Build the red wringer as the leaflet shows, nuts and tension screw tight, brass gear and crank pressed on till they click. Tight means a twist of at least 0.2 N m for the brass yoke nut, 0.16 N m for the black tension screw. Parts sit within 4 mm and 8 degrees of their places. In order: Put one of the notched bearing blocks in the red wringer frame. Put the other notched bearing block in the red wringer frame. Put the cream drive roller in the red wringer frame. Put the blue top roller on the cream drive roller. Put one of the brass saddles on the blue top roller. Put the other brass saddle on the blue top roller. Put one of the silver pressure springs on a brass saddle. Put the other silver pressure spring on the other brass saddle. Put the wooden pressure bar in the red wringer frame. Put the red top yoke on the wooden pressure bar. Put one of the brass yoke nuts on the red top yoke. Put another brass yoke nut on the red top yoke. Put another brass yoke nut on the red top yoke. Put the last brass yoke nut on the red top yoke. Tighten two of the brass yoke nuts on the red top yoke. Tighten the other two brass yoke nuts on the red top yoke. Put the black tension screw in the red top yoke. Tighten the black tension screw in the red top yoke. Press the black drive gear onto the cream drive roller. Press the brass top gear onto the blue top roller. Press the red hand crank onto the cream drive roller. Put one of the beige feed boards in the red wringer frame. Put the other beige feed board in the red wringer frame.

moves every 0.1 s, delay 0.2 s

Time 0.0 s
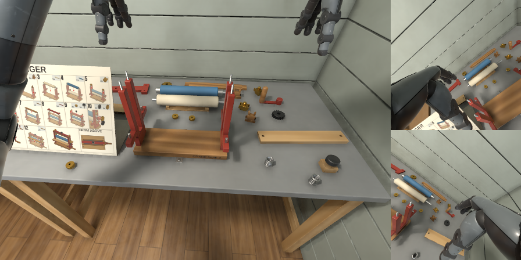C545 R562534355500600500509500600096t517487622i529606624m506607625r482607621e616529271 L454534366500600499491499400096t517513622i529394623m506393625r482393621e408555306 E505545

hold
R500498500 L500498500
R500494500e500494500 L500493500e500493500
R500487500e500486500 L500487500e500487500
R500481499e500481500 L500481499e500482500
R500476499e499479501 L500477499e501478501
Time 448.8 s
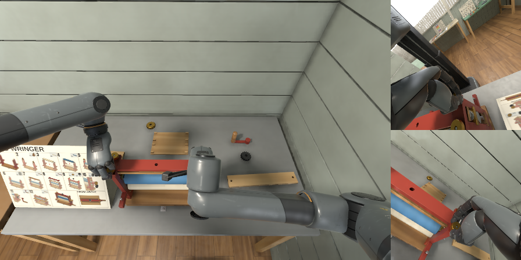C550 R502641324500600500510500599015t513531623i525559625m506565625r486543556e587605277 L427641323500600499484501599002t522461621i524449621m506437625r486457556e387562279 E500550

Rt510534485i499483493m500481491
Lt498478489i499510495m500522490
Rt508526490i499487495m500485494
R503499500t502509498i500495499m500495499
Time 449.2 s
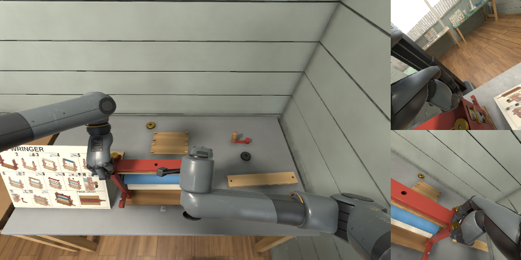C550 R502641324500600500517500599015t513531623i525559624m506565625r486543556e586605277 L427641323500600499492501600000t524455619i524449622m506436625r486457556e387561279 E500550

R503498500t499500500i500501500m500501500 L506500502i499513494m500523489
R503496500t499499500i500501500m500501500
R503494500500498500500t499499499i500501499m500502499
R502495500500490500500t500498499i500501499m500502499 L505500502
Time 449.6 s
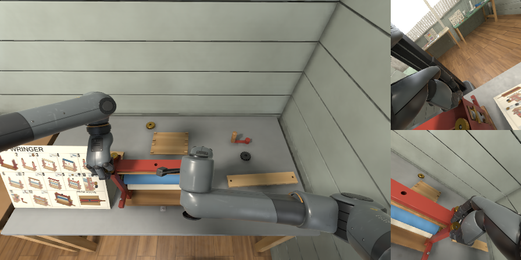C550 R502640324500600500517500598018t513529623i525561625m506566625r486543556e586605277 L426640323500600499492501600000t526454619i524445623m506437626r486457556e387561279 E500550

R502498500499481500500t501495499i501506499m500505499r500499502 Lt496480490
R502500500499469500500t502492500i501511499m500508500r500499505 Li499516493
R501501500499460501500t503493501i501511500m500505500r500499505e537470502
R502501500499456501500t503496501i501506500m500502500r500499505
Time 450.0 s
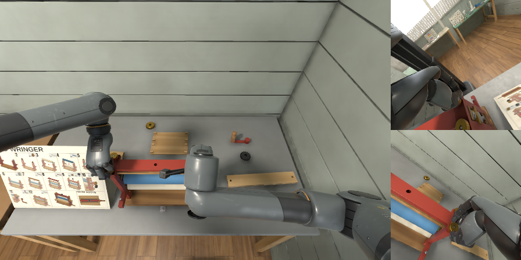C550 R502639324501600500503500600023t513527622i525564624m506568624r486543557e590603278 L426640323499600499492501600000t526453618i524444624m506438626r486457556e386561280 E500550

R502500501500457501500t502499501i500501501m500499500r500499505 Lt496481490
R501499501500465501500r500499505
R501500501499475501500 Lm500522489
R501503501499486501500i500499500
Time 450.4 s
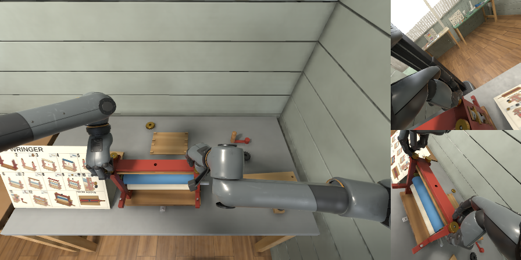C550 R502639324501600500443501582037t516520623i526574624m506573624r487541563e604589279 L426640323499600499492501600000t526452619i524443624m506438626r486457556e386561280 E500550

R502505501
hold
R501502501 Li499518492
Lm500522489
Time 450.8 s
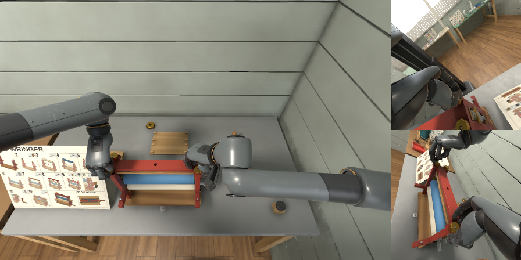C550 R503640324501600500425501567036t516521624i526573625m506573624r487541566e607584281 L426640323499600499492501600000t526452619i524443624m506438626r486457556e386561280 E500550

hold
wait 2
R502501502
R503501503
hold
